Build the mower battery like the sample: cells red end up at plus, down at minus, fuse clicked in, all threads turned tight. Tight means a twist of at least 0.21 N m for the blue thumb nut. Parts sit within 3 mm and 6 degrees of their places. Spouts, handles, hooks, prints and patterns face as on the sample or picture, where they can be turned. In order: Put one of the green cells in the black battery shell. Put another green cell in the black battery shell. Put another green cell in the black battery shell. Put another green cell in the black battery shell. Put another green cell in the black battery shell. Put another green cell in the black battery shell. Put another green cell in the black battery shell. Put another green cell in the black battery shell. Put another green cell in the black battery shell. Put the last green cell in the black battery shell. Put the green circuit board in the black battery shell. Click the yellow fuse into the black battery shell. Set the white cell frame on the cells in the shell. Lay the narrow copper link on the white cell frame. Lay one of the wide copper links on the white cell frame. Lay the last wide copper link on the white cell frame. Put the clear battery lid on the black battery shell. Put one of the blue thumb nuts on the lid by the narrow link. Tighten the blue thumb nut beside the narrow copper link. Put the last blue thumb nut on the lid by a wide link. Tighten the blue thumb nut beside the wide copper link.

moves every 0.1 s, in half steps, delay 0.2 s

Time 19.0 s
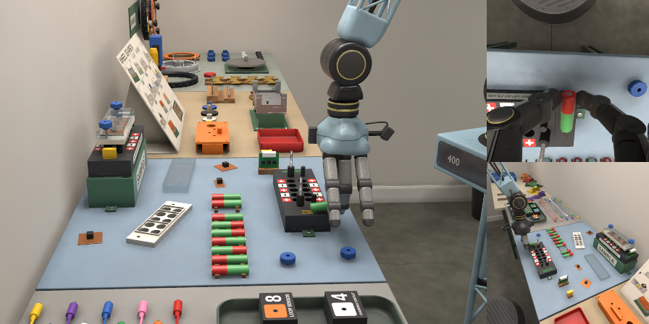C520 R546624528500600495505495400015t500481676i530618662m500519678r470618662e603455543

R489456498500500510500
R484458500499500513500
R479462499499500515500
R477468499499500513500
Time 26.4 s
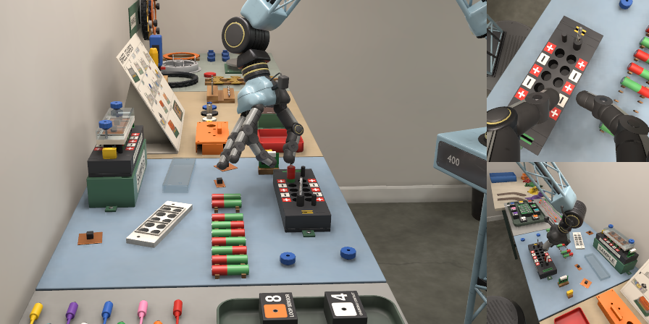C520 R517613559524587457412501453022t500477676i530623658m500521678r470623658e575470563

R434520410535532517500t500488499m500512500r500501499e512490452
R438526420534530513500t500488500m500512500e499498461
R444530425531528511500t500487500m500512500e484508457
R447536432529526510500t500487500m500512500e473516447
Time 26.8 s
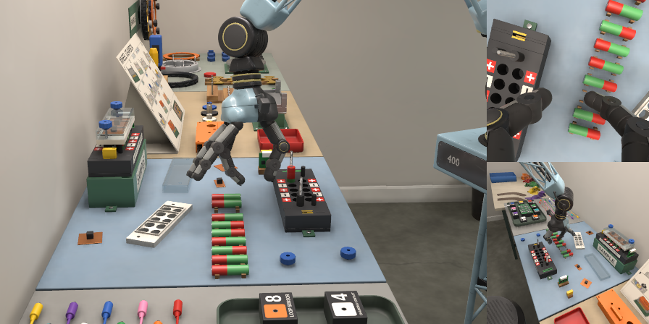C520 R503617541506597476403500474045t500465676i530625657m500533678r470624657e578466550

R455542440527522508500t500489500m500510500e466522440
R465544453524518507500m500506500e465526446
R479536472515512505500
R489524488509506502500
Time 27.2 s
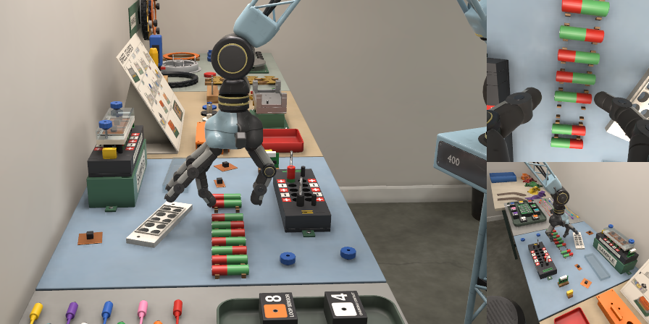C520 R493624529499600494400498491071t500452676i530625657m500546678r470624657e573469540

R498512498
hold
R500500500500500502500
hold
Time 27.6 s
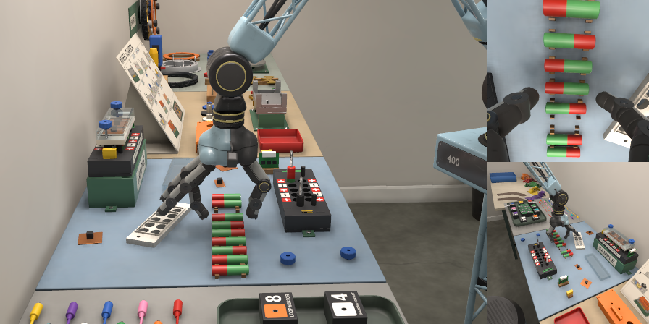C520 R491629526498600500400498495074t500450676i530625657m500548678r470624657e569473535

hold
R502506500
R502514500
R502524500
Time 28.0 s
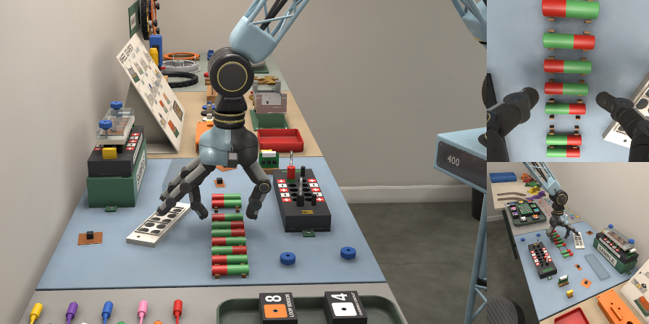C520 R491629526497600500400497495074t500450676i530625657m500548678r470624657e569473534

R500526500
R500524500
R500516500t500502500m500498500
Rt500505500m500495500
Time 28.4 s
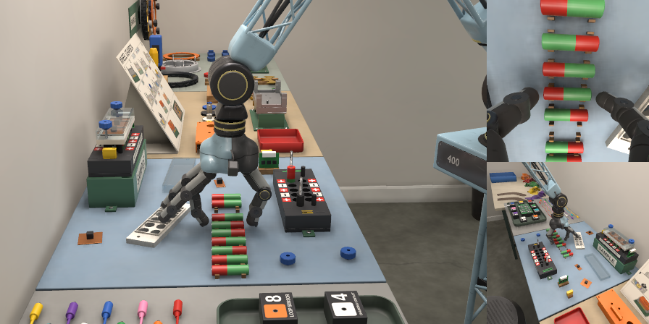C520 R491633526497600500400497495075t500450676i530625657m500548678r470624657e567474534

hold
R500502500t500505500m500495500
Rt500505500m500495500
Rt500505500m500495500
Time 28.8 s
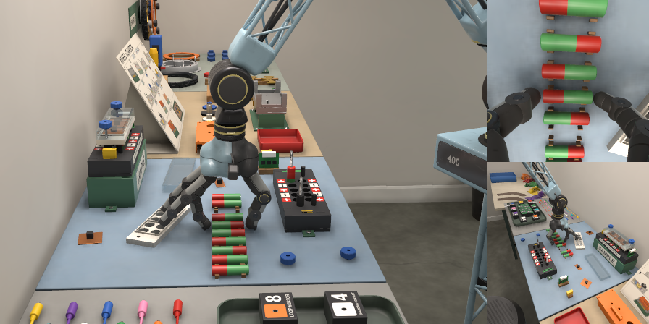C520 R491635526497600500400497495068t500453676i530625657m500544678r470624657e565475534

Rt500505500m500495500
Rt500501500m500499500
Rt500504499i500496503m500495499r500498502
Ri500493506m500494499r500496504
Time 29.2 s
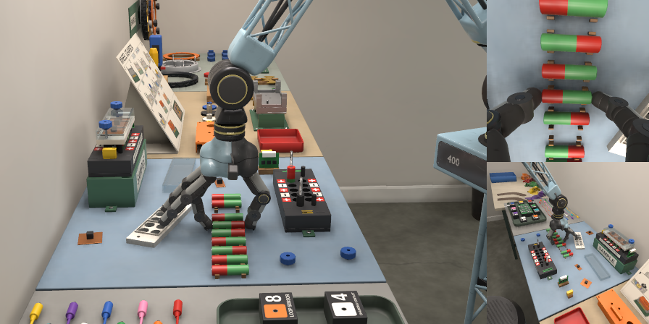C520 R491635526497600500400497495062t500455676i530625657m500540678r470624657e565475534

Ri500493506r500494505
R500494500t500505500i500492506m500494499r500492506
R504484501i500492506r500492506
R517466502i500492506r500493505
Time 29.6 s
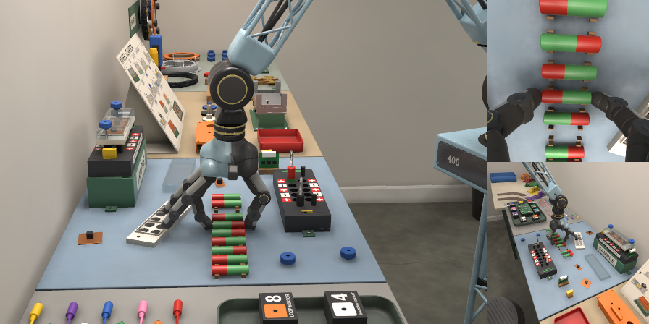C520 R491635526497600500400497495062t500455675i530618662m500540678r470620661e565476534

R535450502i500493505r500494504
R560442501i500493504r500494504
R580446502r500495504
R599458504
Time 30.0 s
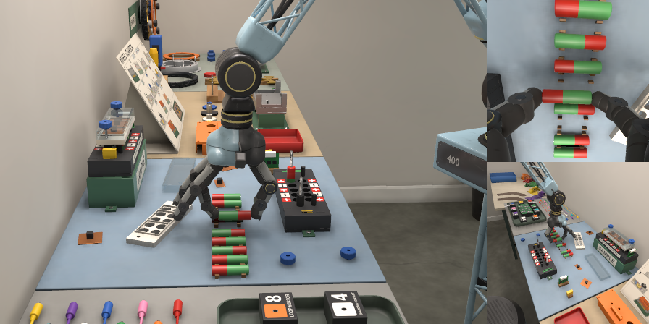C520 R496627526497600500400497495061t500456676i530610669m500540678r470612667e571471534

R610470504r500496503
R615486502
R613496503
R606510504
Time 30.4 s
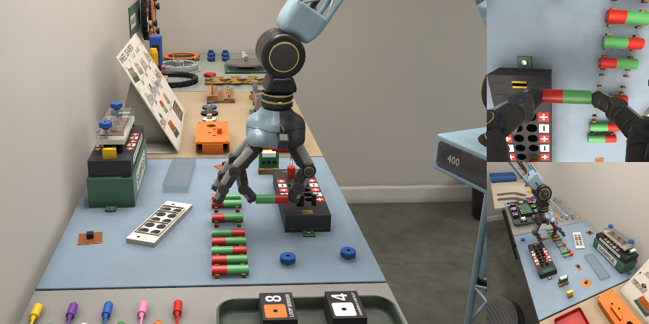C520 R516620527496600500400496495061t500456676i530605670m500540678r470607670e588461536

R593518503
R568524503
R543524500
R521520501
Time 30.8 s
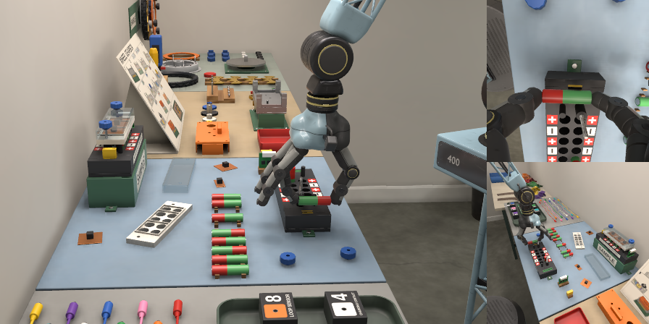C520 R536622528496600500400496495061t500456676i530605670m500540678r470606671e601456537

R506512501t500503499m500495499
R500506500t500501500m500498500
R500502500t500499500m500501500
hold
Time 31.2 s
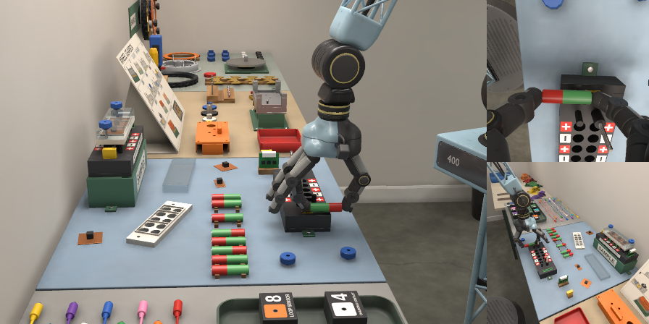C520 R540625528497600500400497495061t500455676i530605670m500540678r470606671e600456537

Rt500499500m500501500
Rt500498500m500501500
Rt500496500m500503500
Rm500503500
Rt500498500i500501499r500501499
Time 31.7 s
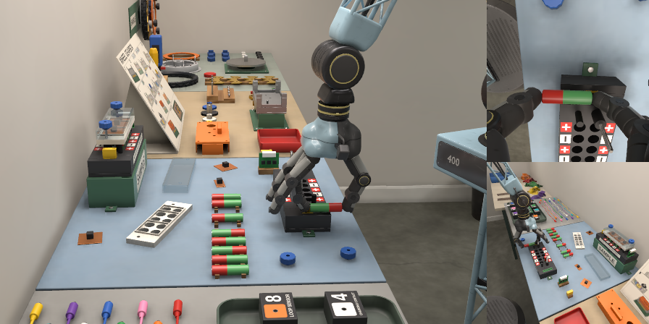C520 R540626528497600500400497495064t500454676i530605670m500542678r470606671e600457537

Rt500501500i500510494m500502500r500510493
R500498500t500501500i500512492r500514490
R500488500i500512492r500514490
R500478500500496500500t500502500i500512491m500498500r500512491
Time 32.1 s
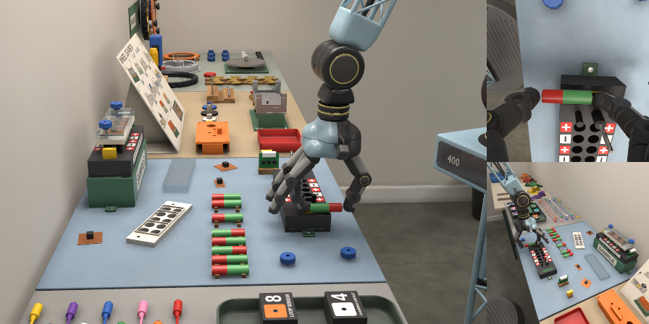C520 R540626528497600500400497495070t500452676i530607669m500544678r470607670e600457537

R502472500500482500500t500505500m500495500
R504474501500466500500t500508500m500491500
R506484501500448500500t500511500m500489500
R509494502500434500500t500512500m500488500
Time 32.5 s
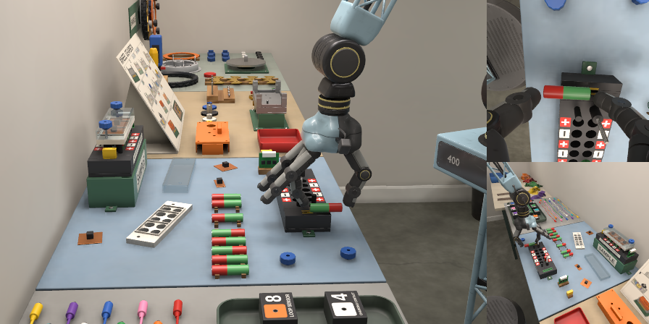C520 R540622528497600500400497491067t500453676i530624658m500543678r470624658e604455538

R511500502500426498500t500512500m500488500
R511500502500426498500t500512500m500488500
R511500502500426500500t500502500m500499500
R510500500500426500500t500505499i500498502m500494499r500498502
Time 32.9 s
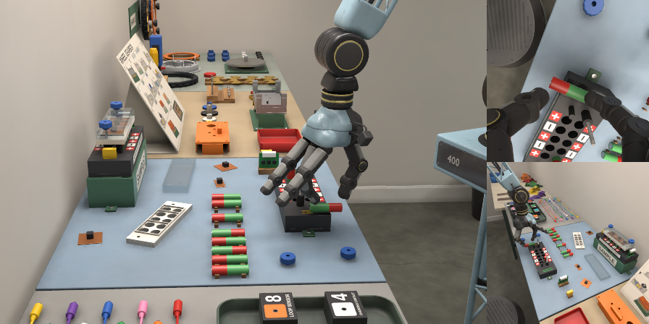C520 R542620528497600499413497450042t500465676i530625657m500530678r470625657e606454541

R510500500500426500500t500502500i500499500m500499500r500499500
R510500500500426500500t500505500m500496500
R511500502498426500500t500505500i500501499r500501499
R509498502498430500500t500502499m500497499r500503497
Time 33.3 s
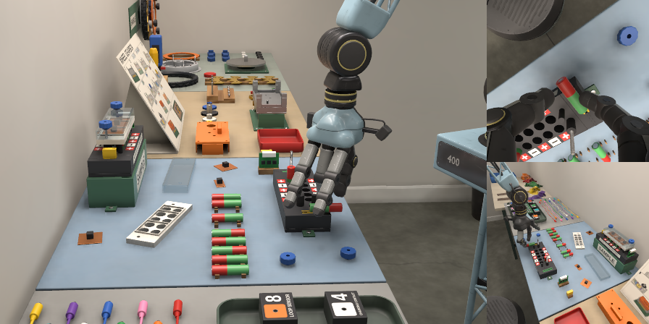C520 R544620528498600498450497414030t500471676i530623658m500524678r470624658e607454543

R507498503496444499500t500504499i500501499m500494498r500501499
R506500501496460499500t500501500i500504496m500499500r500504496
R502502500496478501500t500503500i500502498m500497500r500503497
R500500500i500499500m500497500r500500499
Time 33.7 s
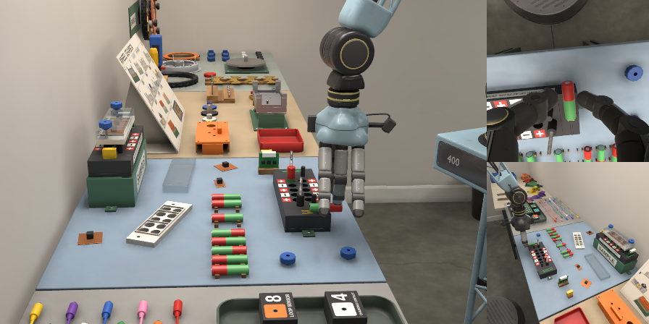C520 R546620528499600496495496400023t500475675i530621660m500521677r470620661e608454546

Rt500499500i500505496m500501500r500505495
Rt500499501i500505496m500503501r500508493
Ri500505496r500510491
R502504500i500505496r500508493
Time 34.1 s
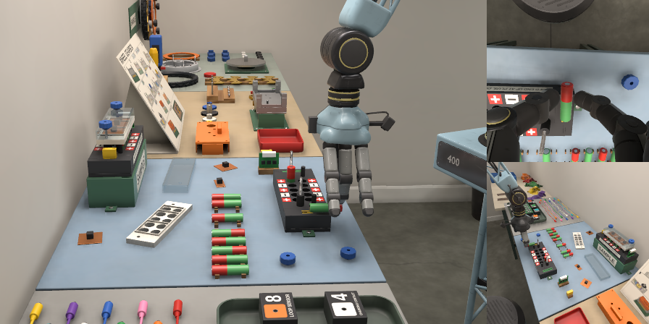C520 R546620528499600495505495400017t500477675i530617663m500518677r470617664e608454547

R502508500r500503497
R502514500
R500520500i500502498
R500524500
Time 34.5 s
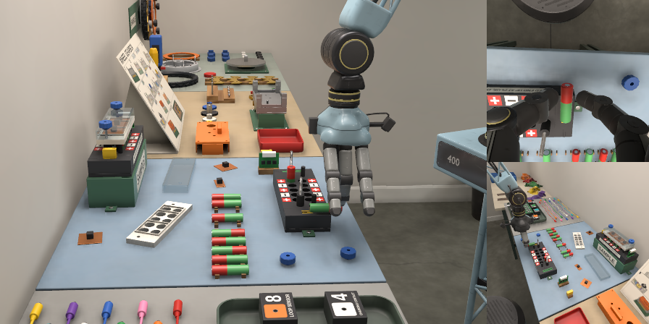C520 R546621528499600495504495400022t500476676i530623659m500521678r470625657e607454547

R500524500
R500518498i500503497
R500514498r500499501
R500508500
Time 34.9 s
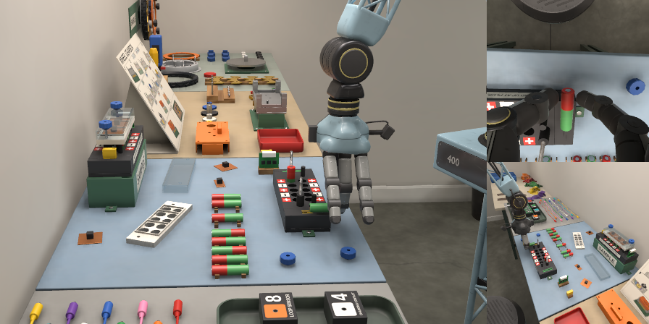C520 R546625528499600495504495400022t500476676i530623659m500521678r470625656e602455547

hold
hold
Rt500503500i500502498m500498500
Rt500506500m500495500
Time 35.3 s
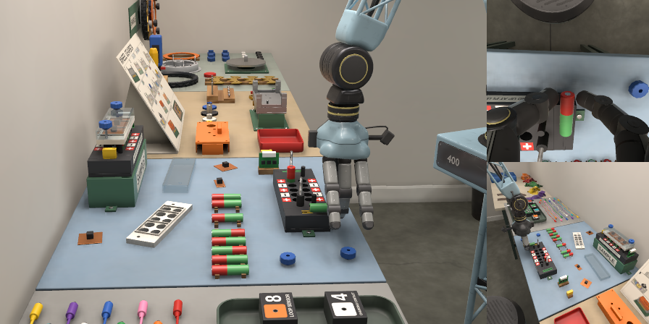C520 R546627528499600494504495400022t500476676i530623659m500521678r470625657e600456547

hold
Rt500506500m500495500
Rt500502499m500498499
Ri500501499m500497499r500497503
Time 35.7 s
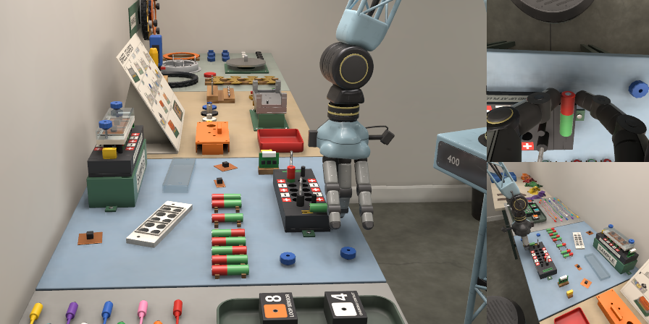C520 R546627528499600494504495400016t500479676i530622660m500518678r470624657e600456547

Ri500499500m500497498r500495505
R500494500
R500488500r500498502
R498478500
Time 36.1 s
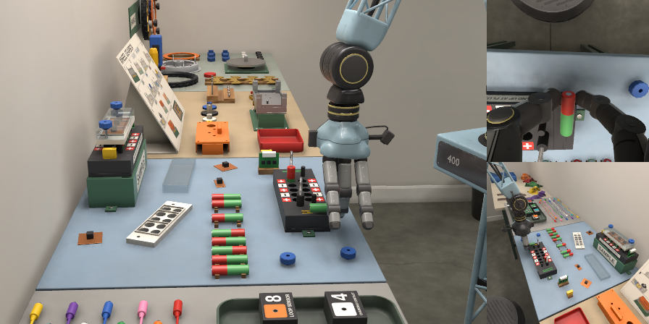C520 R546627528499600494504495400015t500480676i530620661m500518678r470622659e600456547

R498470500t500502499i500504497
R496462499500500502500
R494456499499500506500
R492456500500500508500
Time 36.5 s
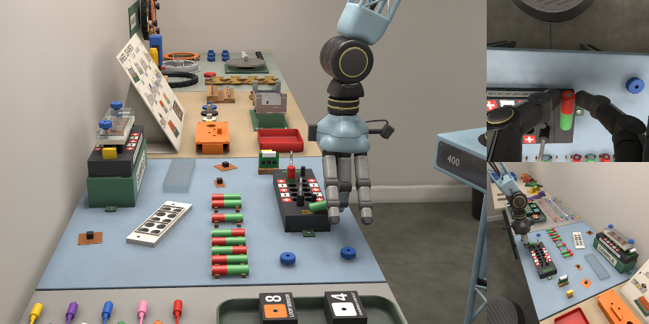C520 R546623528499600495504495400015t500480676i530616665m500518678r470620661e604455547

R486456501499500513500
R479462499499500513500
R477468499501500512500
R477478499500500510500
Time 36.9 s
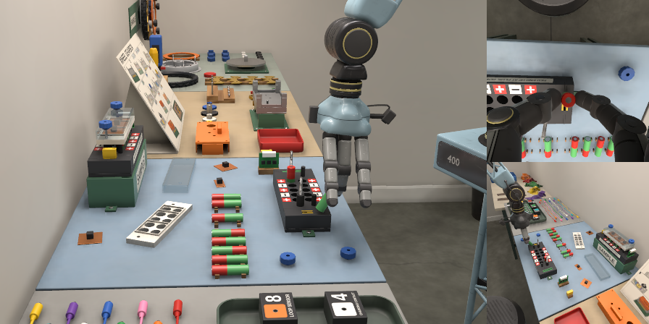C520 R544614528493600494505495400015t500480676i530620662m500518678r470620661e615452546

R484484500
R492492500
R496498499500500502500
hold
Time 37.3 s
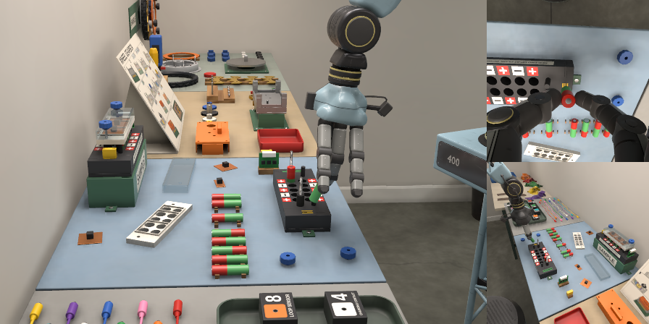C520 R540609528487599494505495400015t500480676i530620662m500518678r470620661e621451545

hold
hold
R497494515499508496500t500504499i500499501m500493498r500499501
R495488532500518490500t500506498i500495504m500491497r500495504
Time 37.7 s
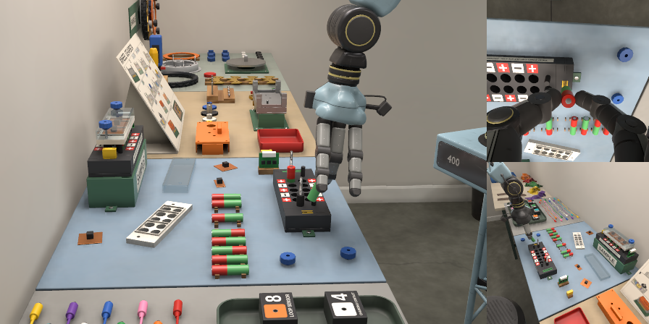C520 R539609528486599494505495400015t500480676i530620662m500518678r470620661e621451545

R489480560498530482500i500493506r500492506
R484478584496540474500i500492506r500492506
R481482603495550470500i500493505r500493505
R478488612493554469500r500493505
